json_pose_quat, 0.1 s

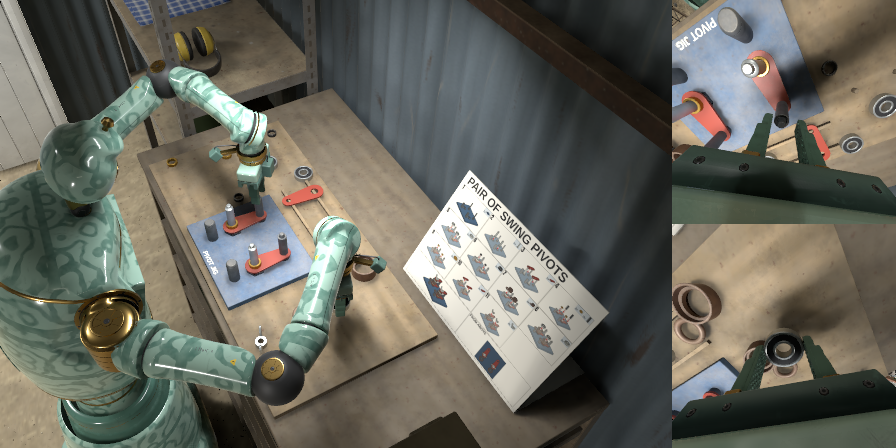R 540 -260 93, 0 0 -100, -30 -95 0, 51. L 493 89 121, 0 0 -100, 61 79 0, 32. Base. Camera 206 -960 1233, 28 59 -75, 90 -44 -1
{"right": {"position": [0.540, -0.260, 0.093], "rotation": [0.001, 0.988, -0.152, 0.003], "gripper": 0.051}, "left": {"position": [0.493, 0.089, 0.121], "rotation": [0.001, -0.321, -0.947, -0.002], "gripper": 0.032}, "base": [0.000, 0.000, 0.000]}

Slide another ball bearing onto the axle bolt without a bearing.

{"right": {"position": [0.510, -0.206, 0.113], "rotation": [-0.001, 0.988, -0.152, -0.001], "gripper": 0.041}, "left": {"position": [0.519, 0.106, 0.149], "rotation": [0.001, -0.333, -0.943, -0.002]}}
